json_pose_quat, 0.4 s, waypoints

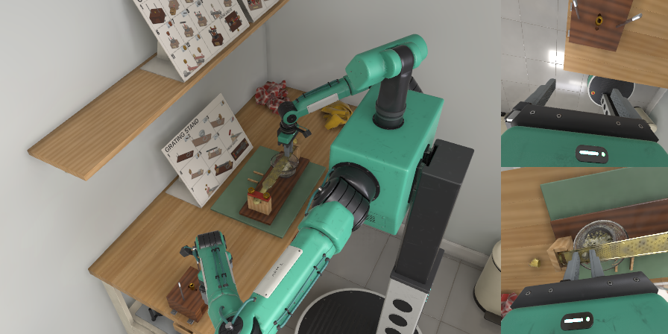R 517 -326 111, 0 0 -100, -5 100 0, 20. L 379 405 201, -1 0 -100, 1 -100 0, 110. Base. Camera -179 1010 1483, 40 -60 -69, -86 -51 -6
{"right": {"position": [0.517, -0.326, 0.111], "rotation": [0.000, 0.027, -1.000, 0.001], "gripper": 0.020}, "left": {"position": [0.379, 0.405, 0.201], "rotation": [0.001, 1.000, 0.004, -0.004], "gripper": 0.110}, "base": [0.000, 0.000, 0.000]}

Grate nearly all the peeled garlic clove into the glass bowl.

{"right": {"position": [0.521, -0.325, 0.111], "gripper": 0.011}}
